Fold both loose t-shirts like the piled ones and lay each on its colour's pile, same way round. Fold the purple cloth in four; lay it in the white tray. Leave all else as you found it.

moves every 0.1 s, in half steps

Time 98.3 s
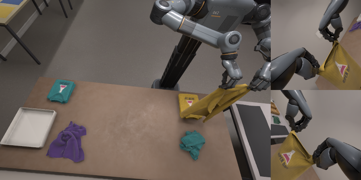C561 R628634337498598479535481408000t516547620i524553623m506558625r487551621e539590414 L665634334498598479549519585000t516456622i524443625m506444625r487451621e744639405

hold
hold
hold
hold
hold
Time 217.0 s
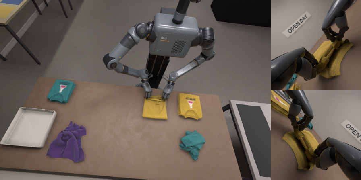C561 R548760381497591460535463414000t518544621i525558624m506558625r487552621e470673403 L586761378497591459548537579000t518457621i525441625m506442624r487448621e674691451

hold
hold
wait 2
R500502498504502500500 L500504500506498501500
R500504498510504499500 L500506498512496499500
R498506498519506496500 L500506496518494500500
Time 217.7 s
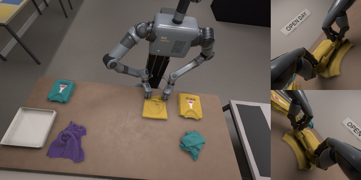C561 R548761381497594465533468412000t518544621i525558624m506558625r487552621e469673403 L586762378498594465547532582000t518457621i525441625m506442624r487448621e673691452

R498506498523506497500i499484494e493484491 L500504496522492503500
R498502498519506496500t502514494i499487495m500493496r500502500 L502502500518494502500t502486494i499514495m500506497r500498500
R500500500512504497500t500500499i500496498m500498498r499506500 L502500502512498499500t500499500i500505498m500501499r499494500
R500498504510502499500t499490502i500502500m500503500r499507499 L502498502510498499500t499509502i500499499m500498500r499493499
R497498506510502499500t499490502m500502500r499507500 L502498504510498499500t499510502r499493500
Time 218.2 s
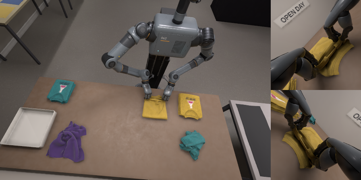C561 R548762382498598479529480406005t517538622i525559624m506559624r486558621e468670402 L586762378498598478543520588004t517462622i525441624m506440624r486442621e672692451

R497498506512502499500t499486502i501506500m500507500r499508500 L503498506512498499500t499514502i501493501m500494501r499493500
R499498506510502499500t500493501i500503500m500503500r500504500 L503498508512498499500t500507501i500496501m500497500r500496500
R499498508510502499500t500493500i501506500m500506500r499506500 L501498510510498499500t500507500i501494500m500494500r499494500
R499498510510502499500t500499500i500503500m500502500r500503500 L503500510510498499500t500501500i500499500m500498500r500498500
R499500512510502499500t500497500i500505500m500505500r500505500 L502500514510498499500t500504500i500495500m500495500r500495500
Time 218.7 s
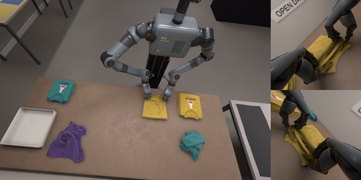C561 R547762384499599488527489404022t517527623i525566624m506566624r486566621e466668402 L587762381499599488542511590022t517473624i525435625m506434625r486434621e673692451

R498500518510502499500m500503500 L502500516510500499500t500502500i500498500m500498500r500498500
R499500522510500499500t500497500i500503500m500503500r500503500e498494498 L503500523510500499500t500503500i500497500m500497500r500497500
R499502526510500499500t500497500i500502500m500502500r500502500e498494498 L505500525510500501500i500498500r500498500
R501502528510500499500 L505502529510500499500t500502500i500498500m500498500r500498500
R499500528510500499500r500501500 L503500527510500499500
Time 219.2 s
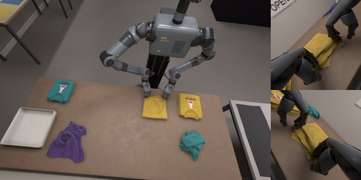C561 R547762391500600498527498404029t516524623i526570624m506570625r485570621e465667403 L588762388500600498541502591029t516476624i526431625m506430625r485430621e674690452

R497492524506498499500 L503492523506502501500r500499500
R498482520502496500500e486492514 L504482519502504500500
R500478514502494500500e486494520 L503478512502506500500
R499480508e486494518 L503480508
R500488504500498500500e491496511 L502488502500502500500
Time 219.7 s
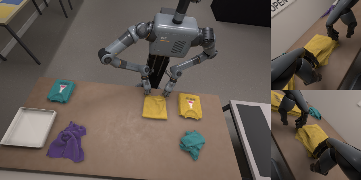C561 R547757395500600501530500405030t516524624i526570624m506570625r485570621e462665407 L589758392500600500544500590030t516476624i526430625m506430625r485430621e678687453

hold
hold
hold
R501500488498500500500t500499500i500501500m500501500r500501500 L495500489496500500500t500501500i500499500m500499500r500499500
R501500476494500497500t500497500i500503500m500503500r500503500 L491500477494500501500t500502500i500497500m500498500r500498500
R502502464490500497500 L486502466491500505500t500503500m500497500r500497500e492514483
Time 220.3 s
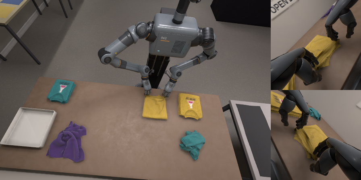C561 R547757393501600498530498405032t516523623i526571624m506571625r485571621e462665407 L588758389500600498545502589031t516477624i526429625m506429625r485429621e677688452

R503502460488500497500i500503500r500502500 L484504462489500505500r500498500e490514483
R504504468490500497500t500498500m500502500r500502500 L487506470491500505500t500503500i500498500m500498500r500498500
R502504482492500497500 L494506483493500505500
R501508494 L497510494
R500510498 L498514498498500500500
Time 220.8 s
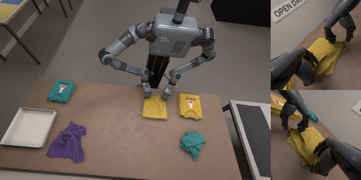C561 R548759386503600491530490405037t516520623i526574624m506574625r485574621e463666406 L585760382495600491544510589038t516481624i526426625m506426625r485426621e675691450

R500516498 L498516498
R500520496 L500520498
R500524498e511512495 L500524498
R500526500e511512495 L500528498
R500522500e508512497 L498522498
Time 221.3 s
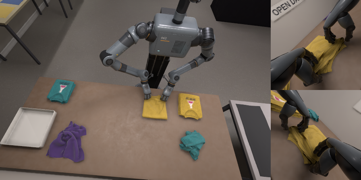C561 R548764385503600491530490405038t516520623i526574624m506574625r485574621e465668406 L585766382496599491545510589038t516481624i526426625m506426625r485426621e672692450

R500516500 L500516500
L502510500
R500504502
R500504502500500500500
Lm500499500
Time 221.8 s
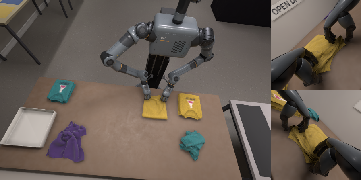C561 R548766385503599490530489405038t516520623i526574624m506574624r485574621e465670406 L585768382495599491545511589038t516481624i526426625m506426624r485426621e672693450

Rt500502500i500498500m500498500r500498500 Lt501499500r500502500
R500504498t501504500i500499500m500499500r500495500 L500502500t501494500i500502500m500501500r501506500
Rt500502500m500498500r500498500 L498502498t500497500r500502500
R500504496t500503500i500499500m500499500r500496500 Lt500496499i500503499r500504500
Rt501512498i500494500m500497500 L498504498t501490498i499507499m500503500r500503500
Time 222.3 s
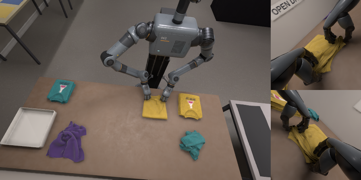C561 R548766384503599490530489405032t517524623i526572624m506572624r485570621e465670406 L585768381496599490545511589031t517476623i526428624m506428624r485431621e671693449

R500504496t502522494i499488498m500494499r500497500 L498504496t500498500i500504500m500504500r500502500
R500504496t503526491i499485496m500492498r500497500 L498504496t500495499i500503500m500501500r500501500
R500504496t502519492i499486496m500492498r500496500 L498504498t501485496i499508498m500504499r500502500
Rt501511496m500494499r500496500 L498504498t502474491i499514496m500507498r500503500
R500504498i499491498m500494499r500497500 L498504498
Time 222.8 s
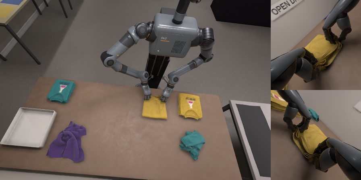C561 R548766383503599490530489405002t519544618i525562622m506565623r486564621e466670405 L584768380495599490545511589003t518456618i525439622m506434622r486434621e671694449

R500504496t501509497r500497500 L498504498i499510497m500506499r500503500
Rt501511496i499490497m500494499r500497500 Lm500506499r500503500
R500504496i499490497m500494499r500497500 L500504498t502489495i499510497r500503500
R501504494t501512495i499489497m500493499 L498506496t502488495i499511497m500506499r500503500
R501506494t501513494i499488496r500498500 L498506496t502487495
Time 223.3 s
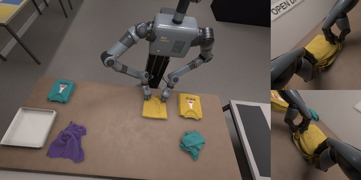C561 R549766383503599490530489405001t519544619i525561623m506563623r486561621e466670405 L584768379495599490545511589001t518457619i525440623m506438623r486439621e670694448

Rt501514494i499488496m500493498r500498500 L500506496i499511497m500505499r500502500
R498506496i499488496m500493498r500498500 L500506496t502485494i499512496m500505499r500502500
R498506496t501515494 Lm500506499r500502500
Ri499487496r500499500 Li499513496r500502500
Rm500493498r500499500 Lt502484493r500502500
R498506496t502516493r500499500 Lm500506498r500502500
Ri499486495m500492498r500498500 L500508498t502483493i499514495r500502500
R498508496 Lm500506498
Rt501517493m500492497 Lt502482492
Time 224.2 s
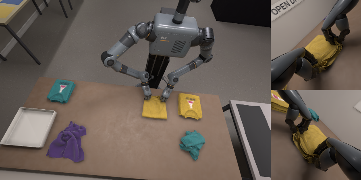C561 R549766382503599490530489405000t519543620i525560624m506561624r487556621e466670405 L583768379495599490545511589000t518457620i525440624m506440623r487443621e670695448

Lm500506498r500501500
Rm500492497
Rt502518492i499485494r500499500
Li499515495
hold
Lr500501500
Lt502481492i499515494m500507498
hold
R498506496 L502506498t502481491r500502500
R498502496 L502502496t502480491i499516494m500507497
R499494494 L501494494
R499484492 L501482494
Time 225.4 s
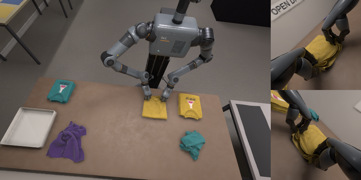C561 R549765382503599490530490405000t519544620i525560624m506561625r487555621e466669405 L583767378495599491544510589000t518456621i525440625m506441624r487445622e670695447

R499474492e495482493 L501472494m500508497
R499470492e493478491 L499468494
R501470492m500491497 L499468494
R501470494 L499468494r500501500e511494489
R499468492i499484494m500491496 L501468494i499517494
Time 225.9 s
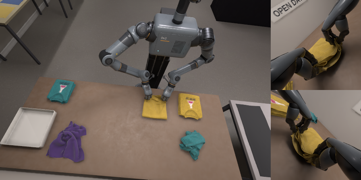C561 R549758380503599490530490405000t519544620i525561624m506560625r487555621e464664403 L583759377496599491544510589000t518456621i525440625m506441624r487446621e673693445

R499470492t502518492r500499500 L501468492
R501472494 L499468494t503480490
R500476496 L499474494t503479490i499517493
R500482496t502519491 L500482496m500508497
Rm500491496 L500490498
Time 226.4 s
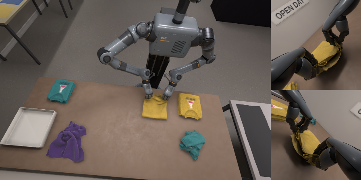C561 R549751378503599490530490405000t519544621i525561625m506560625r487554621e461660404 L583751375496599491544510589000t518457621i525441625m506441624r487446621e674692444

R500498500
Lr500501500
hold
R500498500 L500498500
R500488498 L500488498
R499476492e497482494 L501476494
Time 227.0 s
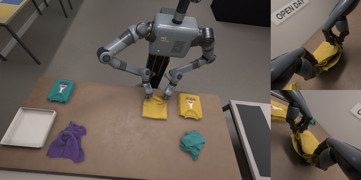C561 R548749378503599490530490405000t519544621i525561625m506560625r487554621e461660404 L583749375496599491544510589000t518457621i525441625m506442625r487447621e674692444

R497462488500500502500e493470491 L501462488500500498500
R498452484 L502452482500502498500
R499448478500498502500 L502448480500502498500
R499450478502498502500 L501450478
R497450475502498504500 L499450476500500496500m500508496
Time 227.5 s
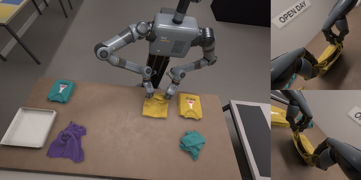C561 R548738373502600491531491405000t519544621i525561625m506560625r487554621e459651403 L583738370497600491545510589000t518457621i525441625m506442625r487447621e675692439

R497452473 L499452476500502496500e501506460
R497454471500500502500e497462492 L499454474
R498456470500500502500 L502456470502502498500
R496458463 L500458466
R497460459502498500500 L498460462
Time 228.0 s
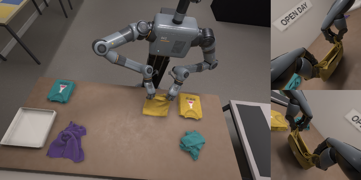C561 R547725365499600491532492406000t519544621i525561625m506560625r487554621e457641401 L583726362499600492546508588000t518457621i525441625m506442624r487447621e674694428

R495462453 L497462455
R496464451 L496464451500502500500
R496466451 L498466451
R496464451500500500500e503462492 L499466454
R497464457 L499464460502502500500
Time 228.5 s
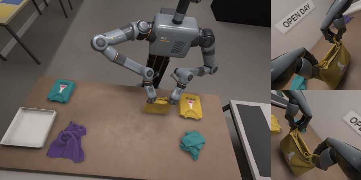C561 R545715351499600493533493406000t519544621i525561625m506560625r487554621e457632400 L582715348499600492547507588000t518457621i525441625m506442624r487447621e671694416

R498462466500498500500 L500464466
R499462478502498500500 L501462476
R500460486 L502460486500500498500
R503458490 L503458490500502498500
R505456491500498500500e506462501 L505458493
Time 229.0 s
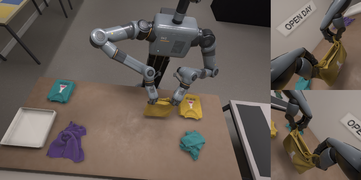C561 R545704346500600494534494406000t519544621i525561625m506560625r487554621e458624401 L583704342500600493548506587000t518457621i525441625m506442624r487447621e668693407

R509458493e517438492 L509460493502502500500
R511462495502498500500e532408486 L509462495
R511466495e542400485 L508468497
R506470497e541410493 L506472499
R502482500e528442499 L504482500
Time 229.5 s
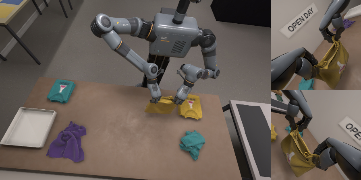C561 R547696344499600494535495406000t519544621i525561625m506560625r487554621e466603398 L585696341500600494549505587000t518457621i525441625m506442624r487447621e668691402

R500492500e510474501
hold
hold
hold
hold
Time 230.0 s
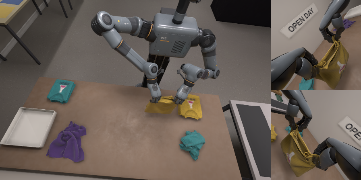C561 R547695344499600495535495406000t519544621i525561625m506560625r487554621e467599398 L584695341500600494549505587000t518457621i525441625m506442624r487447621e668691402

hold
L500500500500502500500
hold
hold
hold
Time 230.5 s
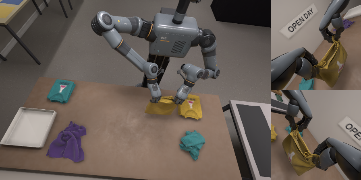C561 R547695344499600495535495406000t519544621i525561625m506560625r487554621e467600398 L585695341500600495549505587000t518457621i525441625m506442624r487447621e668691402

hold
hold
hold
hold
hold
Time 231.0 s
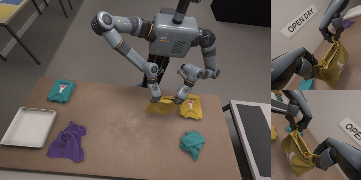C561 R547695344499600495535495406000t519544621i525561625m506560625r487554621e467600398 L585695341500600495549505587000t518457621i525441625m506442624r487447621e668691402

hold
hold
hold
hold
hold
hold
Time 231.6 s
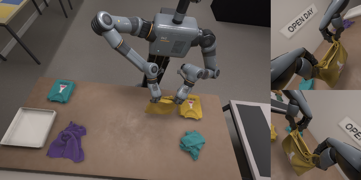C561 R547695344499600495535495406000t519544621i525561625m506560625r487554621e467600398 L585695341500600495549505587000t518457621i525441625m506442624r487447621e668691402

hold
hold
hold
hold
B500500502
B500500512
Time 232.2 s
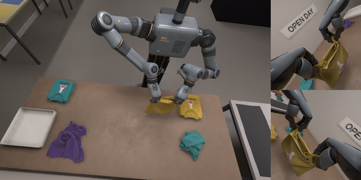C561 R547695344499600495535495406000t519544621i525561625m506560625r487554621e467600398 L585695341500600495549505587000t518457621i525441625m506442624r487447621e668691402

B500500528
L504498500 B500500546
B500500559
R506498501 L506500501 B500500566
R504498500500498500500 L504500500500498500500 B500500569
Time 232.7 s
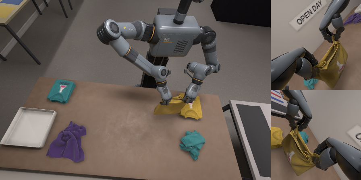C561 R566695341500600495550495414000t519544621i525561625m506560625r487554621e478599380 L604695344501600495534505594000t517457621i525441625m506442624r487447621e675691418

L500500502 B500500568
Ri499483493 B500500562
B500500551
B500500537
R498500500 B500500520
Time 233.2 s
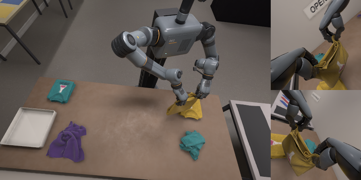C561 R591695341501600495568495427000t519544621i525561625m506560625r487554621e496599361 L626695352502600495513505599000t517457621i525441625m506442624r487447621e680691440

L496498500
R494500499500502500500
hold
hold
L502500500
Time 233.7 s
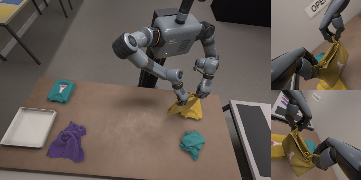C561 R591695341501600495568495427000t519544621i525561625m506560625r487554621e496600361 L627695353502600495512505599000t517457621i525441625m506442624r487447621e680691440

hold
hold
L498500500500502500500
hold
L500500500500500500500
